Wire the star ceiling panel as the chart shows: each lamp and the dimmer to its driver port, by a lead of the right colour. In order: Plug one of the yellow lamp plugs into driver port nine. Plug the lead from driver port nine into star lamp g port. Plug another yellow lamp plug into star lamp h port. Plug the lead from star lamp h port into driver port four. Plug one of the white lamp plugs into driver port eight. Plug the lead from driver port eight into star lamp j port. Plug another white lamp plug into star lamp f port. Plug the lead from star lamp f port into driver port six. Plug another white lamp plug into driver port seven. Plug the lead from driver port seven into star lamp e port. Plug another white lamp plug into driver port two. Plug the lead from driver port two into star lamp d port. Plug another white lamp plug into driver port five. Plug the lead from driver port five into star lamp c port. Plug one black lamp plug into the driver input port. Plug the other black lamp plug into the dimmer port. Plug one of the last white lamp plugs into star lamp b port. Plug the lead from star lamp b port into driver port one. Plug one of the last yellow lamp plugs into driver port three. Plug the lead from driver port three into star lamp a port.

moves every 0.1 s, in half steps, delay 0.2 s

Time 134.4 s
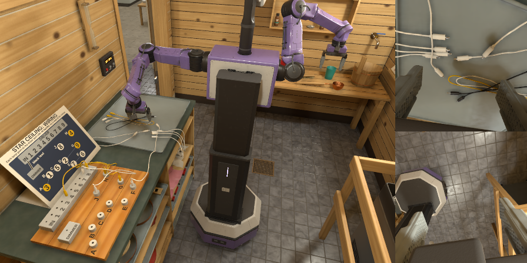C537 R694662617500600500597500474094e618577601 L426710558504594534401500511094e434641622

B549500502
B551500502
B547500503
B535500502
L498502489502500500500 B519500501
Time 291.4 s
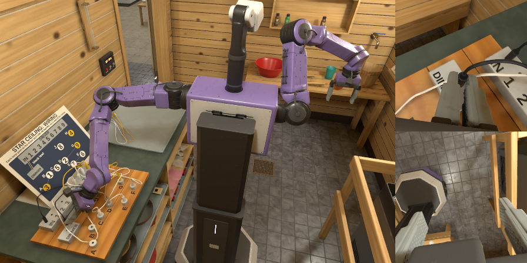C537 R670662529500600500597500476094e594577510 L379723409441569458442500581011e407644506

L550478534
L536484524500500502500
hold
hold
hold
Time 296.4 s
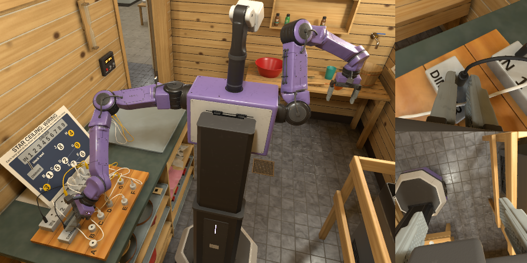C537 R670662529500600500597500476094e594577510 L375733406441568458442500581017e407646498

L545450530
L555436541500500500507
L557434541
L549442537
L534462524
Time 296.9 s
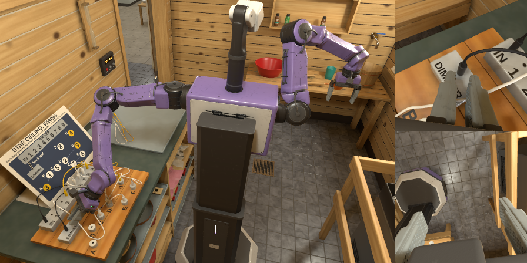C537 R670662529500600500597500476094e594577510 L382725411441568458442500581024e407644508

L518480512
hold
hold
L500500500
hold
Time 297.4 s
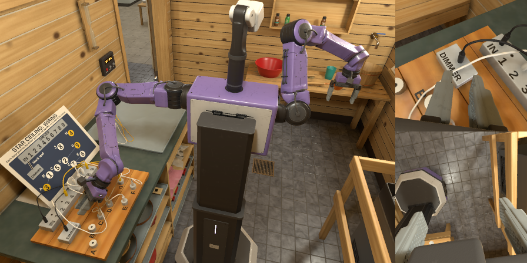C537 R670662529500600500597500476094e594577510 L388718415441569458442500581024e407644513

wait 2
L498482508497502495500
L497458522492508490500
L493426550485518476500
L489410579478528462500
L483416605472538451500e547506639
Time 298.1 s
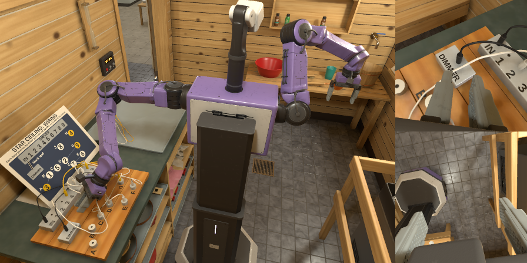C537 R670662529500600500597500476094e594577510 L387713418443570458445506583024e408644519

L482436621469544444500
L480460629470550440500
L479476631473554439500
L481488633474556439500
L481494633476558440500
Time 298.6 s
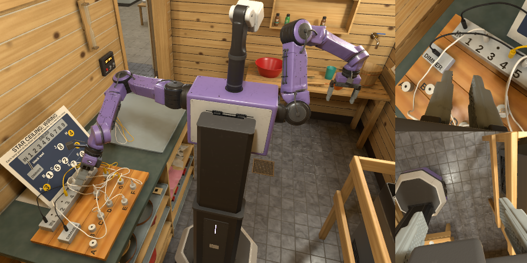C537 R670662529500600500597500476094e594577510 L384701439457579457476536590024e417645543

L480498637478560440500
L480498637482564441500
L479500641486566442500
L479502641488568444500
L479502643491570447500
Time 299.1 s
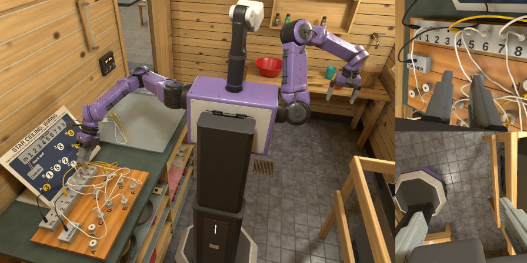C537 R670662529500600500597500476094e594577510 L379699470476588459538547580024e436648564

L478500645493572449500
L478500647496574452500
L478504649498574454500
L478528647501574459500
L479552643502576464500
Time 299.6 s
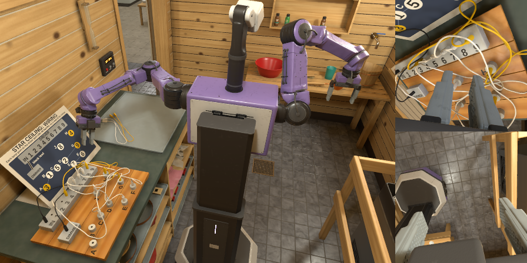C537 R670662529500600500597500476094e594577510 L375699496487592463581531549024e446644570

L479568641505576468500
L479568641506576473500
L478548645505578477500
L480526649506580481500
L481508653505584485500
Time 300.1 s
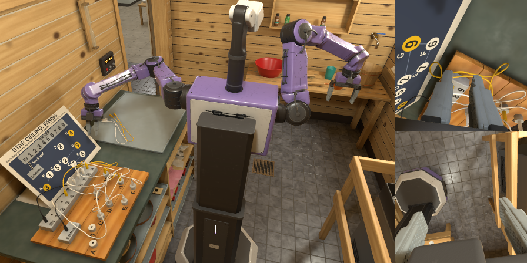C537 R670662529500600500597500476094e594577510 L370711528492595470600507494024e452639573

L479500651506586489500
L479498651506586493500
L479500651505586497500
L477502653502586500500
L477506651501586504500
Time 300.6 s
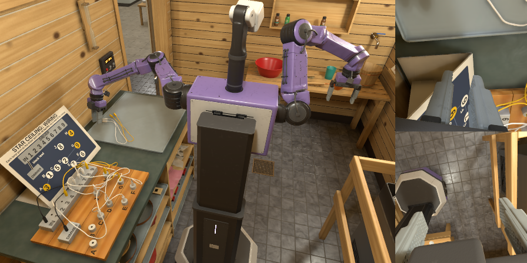C537 R670662529500600500597500476094e594577510 L366712556486597479582500443024e454635573

L477518651498586508500e500520502
L480536649497584512500
L480564639497578514500
L483588625495570515500
L486592591497552514500
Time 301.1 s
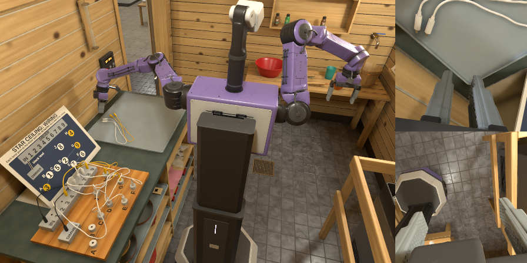C537 R670662529500600500597500476094e594577510 L362716587473596491534501406024e455636574

L491578559498534510500
L494550527501518504500
L498524510502508502500
hold
hold
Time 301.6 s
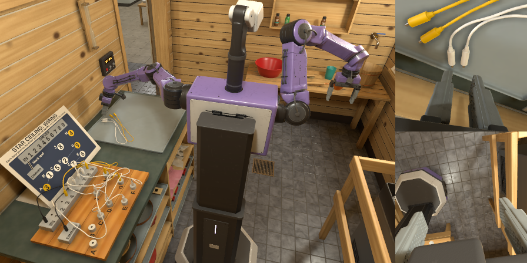C537 R670662529500600500597500476094e594577510 L360731603465594498504499400024e451649572

hold
hold
L497516497499498514494
L495530497498494526500
L493538494496492536500
L495534495497492540500
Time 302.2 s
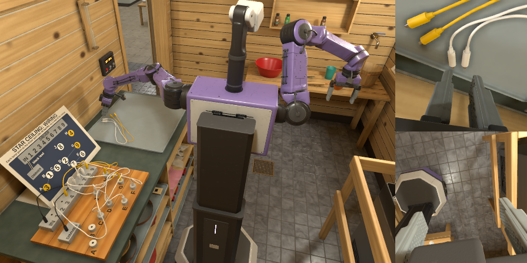C537 R670662529500600500597500476094e594577510 L359732603463593499504500400022e451649572

L493530492497492540500
L495528495498494536500
L495530495497494530500
L497534495499496522500
L498534498499498514500
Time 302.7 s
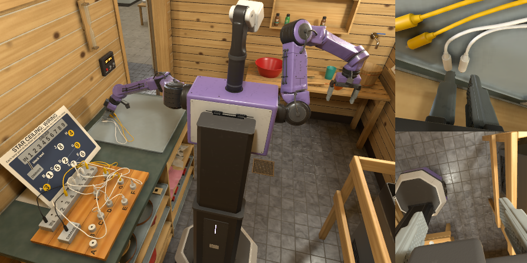C537 R670662529500600500597500476094e594577510 L358739602440580494510499400018e461662573

L498528500
L500518500
hold
L500504498
L500504498500500500483
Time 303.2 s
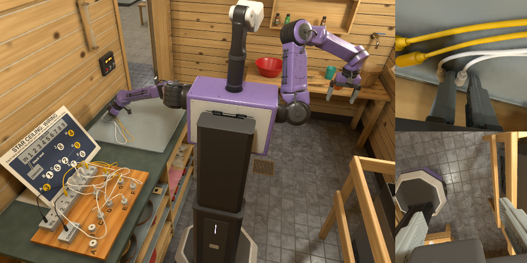C537 R670662529500600500597500476094e594577510 L357745601432573492511500401018e463671569

hold
hold
hold
hold
hold
L500484500
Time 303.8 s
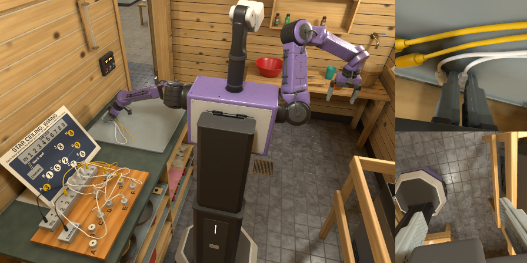C537 R671662529500600500597500476094e594577510 L358745601432573492511500401011e463671569

L499458496500498498500
L499420475507488495500
L501392447516476491500
L502380415523462487500
L504384388528452484500
L504402368532442483500
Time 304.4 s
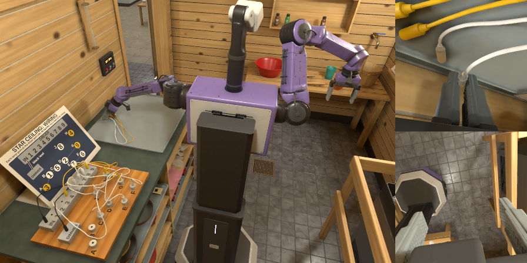C537 R670662529500600500597500476094e594577510 L357732597435575491519505402011e467657575

L504420353535434481500
L506442344534428483500
L511460339532424485500
L516476334531420488500
L518488332530420492500
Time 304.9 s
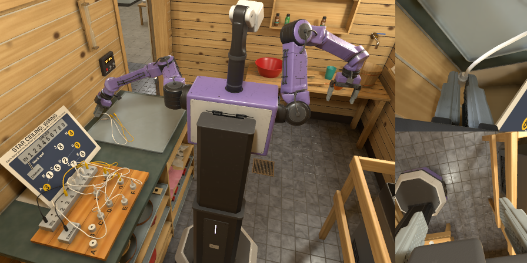C537 R670662529500600500597500476094e594577510 L358714569449585486559522422011e464637577

L523496331529418496500
L527496332529420500500
L531482339526424504500
L534464346523428507500
L536440356522434511500
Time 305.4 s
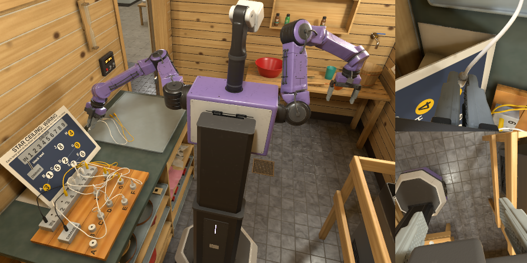C537 R670662529500600500597500476094e594577510 L362712535463591480591531472011e455631573

L539428361522436513500
L543440358523436517500
L549464351524434520500
L554486348525434524500
L557496345527436526500
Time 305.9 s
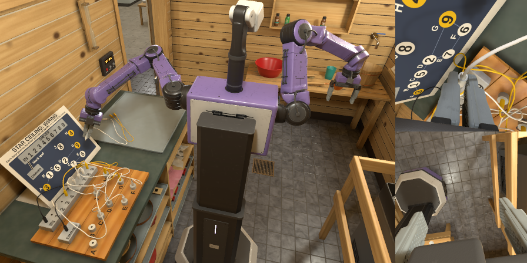C537 R670662529500600500597500476094e594577510 L370700505465591478589540522011e449624569

L561500345528436529500
L564500346530438531500
L568500349532440532500
L569500351533442534500
L571502352535444536500
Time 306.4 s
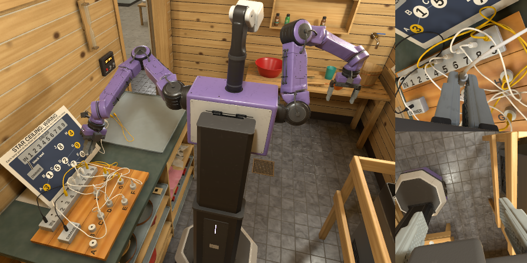C537 R670662529500600500597500476094e594577510 L381700477458589479564545563011e436624561

L571506352537446537500
L573512354539448537500
L574520357541452538500
L574534361541454538500
L573552364539458535500
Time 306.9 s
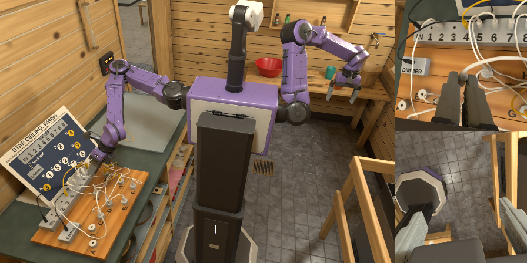C537 R670662529500600500597500476094e594577510 L395701447445582482522535591011e414632536

L568576378538462531500
L560594394535468528500
L543590424526476520500
L529572451517484514500
L513544476
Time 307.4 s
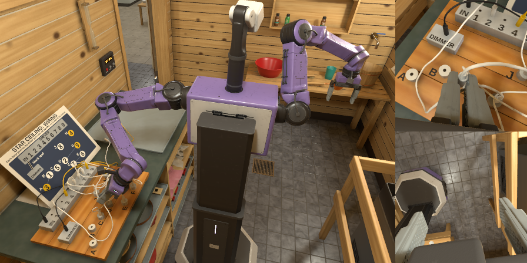C537 R670662529500600500597500476094e594577510 L410714418430571487487506599011e409656494

L506522493
L502508500500498500500
hold
hold
hold
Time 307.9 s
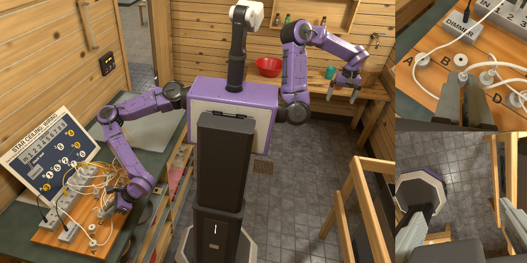C537 R670662529500600500597500476094e594577510 L413722414428568486482500598011e411660490

hold
L477508495
L453518492
L439524489
L439526489
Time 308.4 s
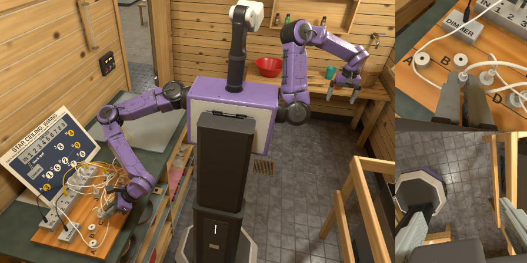C537 R670662529500600500597500476094e594577510 L412722414428568486481500598011e411660490

L447524488
L455524492
L466522495
L474520496
L486518497
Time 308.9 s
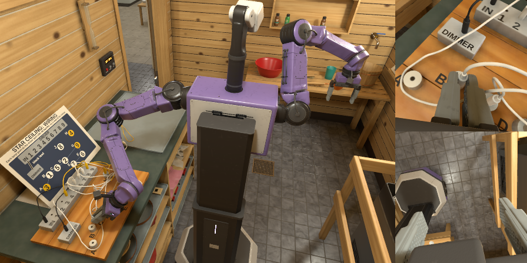C537 R670662529500600500597500476094e594577510 L401727411428568487482500598011e410659491

L494516499
L498516500
L500514500
L500514500
L500514500
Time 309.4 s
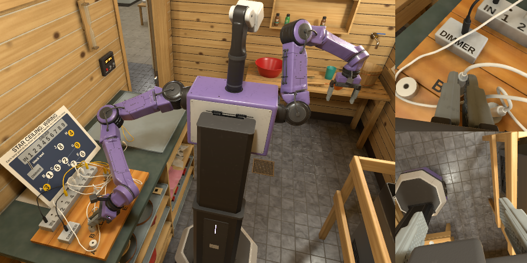C537 R670662529500600500597500476094e594577510 L397731411428568486482500598011e411660491

L500518500
L498520500500500498500
L498526500501500496500
L498530500501500494500
L498530502
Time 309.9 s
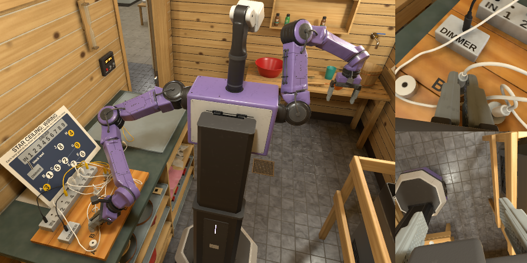C537 R671662529500600500597500476094e594577510 L397733411427567486481500598011e411661490

Le503512503
L498520502
hold
hold
hold
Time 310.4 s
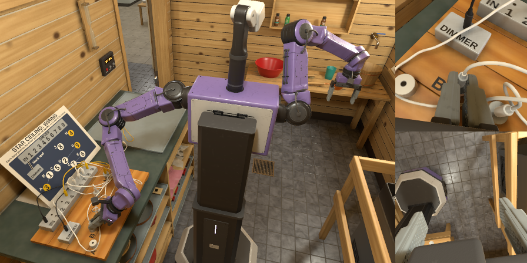C537 R671662529500600500597500476094e594577510 L397734411427567486481501598011e412662490

L498512502
L500506502503500497500
L500500502
L500498500502500498500
L500496500500500500500
hold
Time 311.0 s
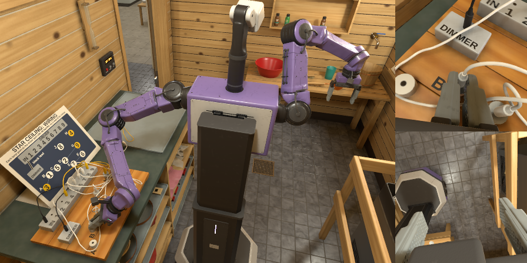C537 R670662529500600500597500476094e594577510 L397734411428568486481500598011e411662490

hold
hold
L500500500
L500502500500500500510
L500502500500500500506
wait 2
L504500501
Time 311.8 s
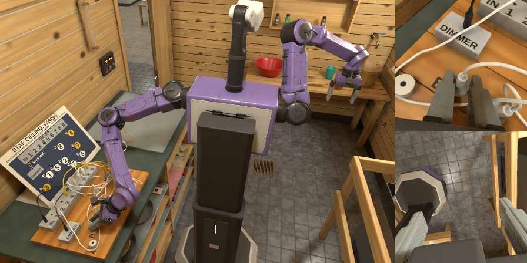C537 R670662529500600500597500476094e594577510 L397734411428568486481500598017e411662490

L516488503
L531472507
L551450511
L567436513500500500506
L569434513
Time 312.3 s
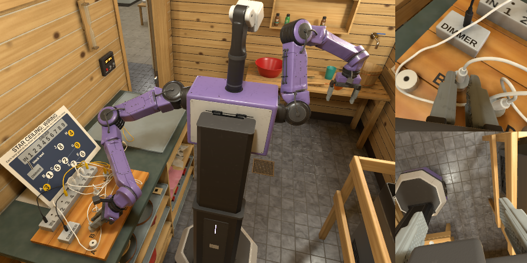C537 R670662529500600500597500476094e594577510 L402731412428568486481500598017e411661491

L563442512
L541462507
L522480503
hold
hold
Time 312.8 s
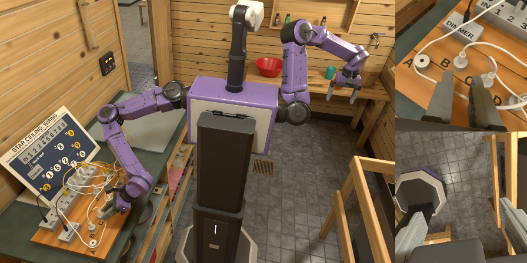C537 R670662529500600500597500476094e594577510 L412720414428568486481500598023e411659490

hold
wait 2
L496484507502500500500
L492464517504498499500
L484430537507496495500
L473406560512492490500
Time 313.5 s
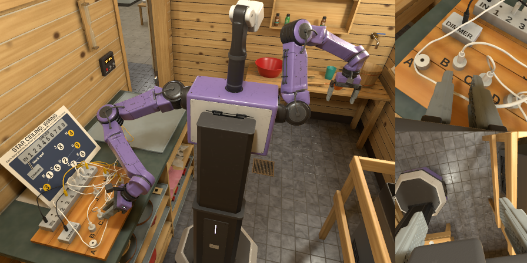C537 R670662529500600500597500476094e594577510 L413719414428568486481500598023e411659490

L460404588518490485500
L451420610523486480500
L447446630526484477500
L443466639526482475500
L445482646528480473500
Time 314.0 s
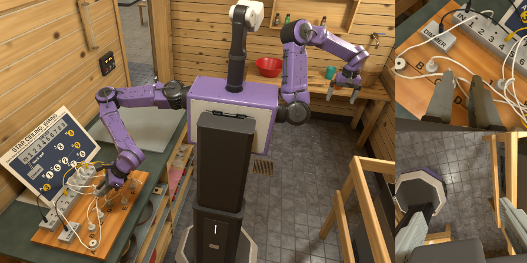C537 R670662529500600500597500476094e594577510 L406703429435575489474491596023e407647507

L449490649528478473500e561422651
L455496650527478471500
L461498649527476471500
L467500648525476469500
L476500648525474469500
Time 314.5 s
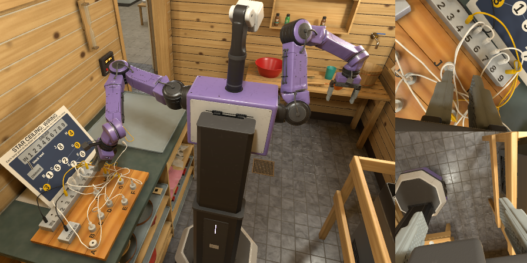C537 R670662529500600500597500476094e594577510 L395699459452587497457480588023e415631539

L485502650524472466500
L495506654524470466500
L507516655522470464500
L516530653520470464500
L525558639518472465500
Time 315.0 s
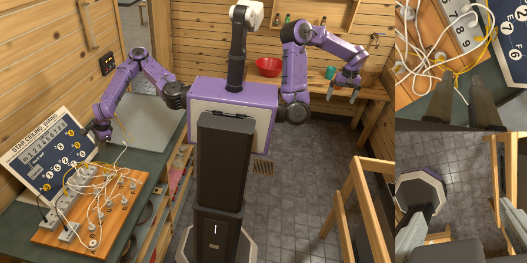C537 R670662529500600500597500476094e594577510 L391700493475597506434478572023e438624563

L527584627517474467500
L535596622516474467500
L538596623516474467500
L541596620513474468500
L541598609511476470500
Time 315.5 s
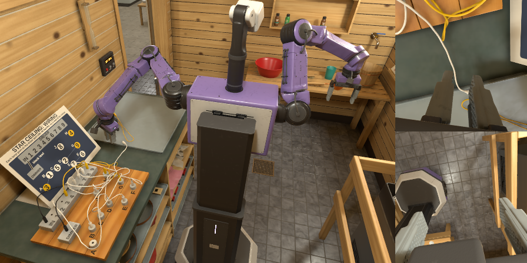C537 R670662529500600500597500476094e594577510 L397716520497599514418489556023e449626570

L533588581507482477500
L521572552505488485500
L510544527
L504522511
hold
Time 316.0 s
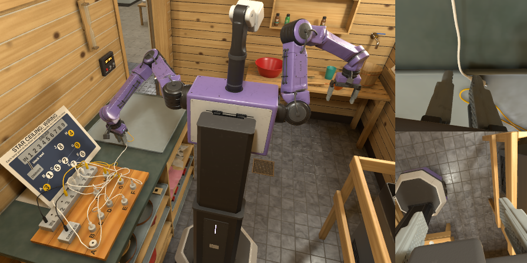C537 R670662529500600500597500476094e594577510 L403732536509598520411500545023e450631571

hold
hold
hold
L500482502498490500500
L499466506496478499500
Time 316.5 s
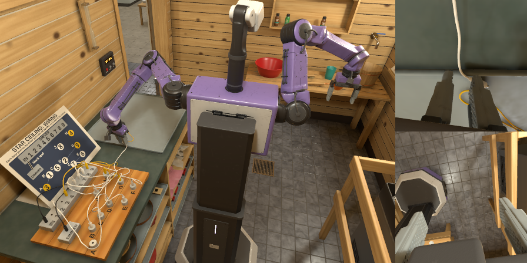C537 R670662529500600500597500476094e594577510 L403733537510597520411500545023e450632571

L499458512494458501500
L498466518494440501500
L497478522494428501500
L495490523496422501500
L493498523496420501500
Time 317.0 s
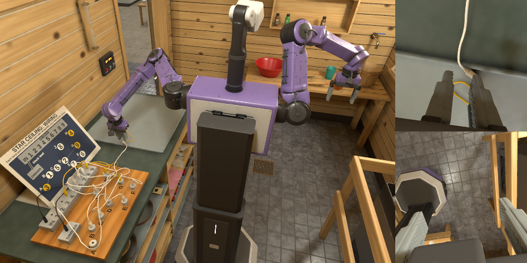C537 R671662529500600500597500476094e594577510 L403727539504598519401501516023e457631574

L495500521498420502500
L495500523500420502500
L497500524502420502500
L497500524503422503500
L497502522505424503500
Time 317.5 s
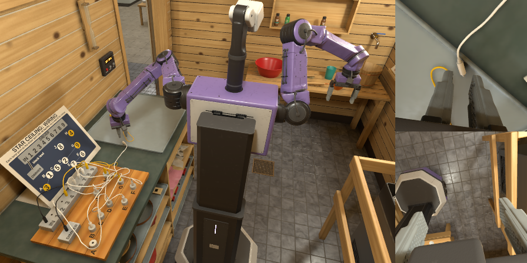C537 R670662529500600500597500476094e594577510 L402727544494599516406500465023e466634577

L496512518505438503500
L497522514503452503500
L498522508
hold
L500504500500496500500
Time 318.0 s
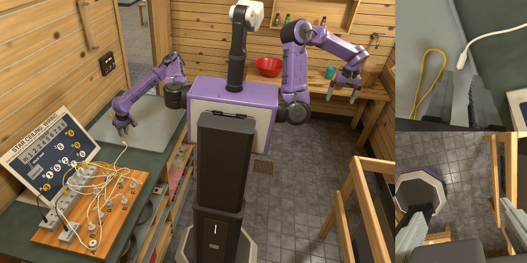C537 R670662529500600500597500476094e594577510 L401729548485598514431500427023e474637578

L500500500
hold
hold
L498514502512506509497
L497526503524510520500
L495532503533514528500
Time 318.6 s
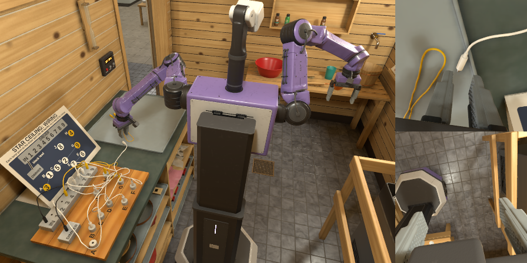C537 R670662529500600500597500476094e594577510 L401730548484598513434500425023e474638578

L496526501534514530500
L496522501532514532500
L496518501530512531500
L495518503528512529500
L496518501527510526500e488560491
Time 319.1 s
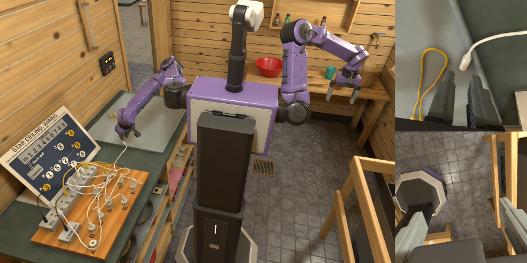C537 R670662529500600500597500476094e594577510 L400736549469588536427502432020e470645577

L496522501522508523500
L498526502518506518500
L498526500512504513500
L500524500
L507516506
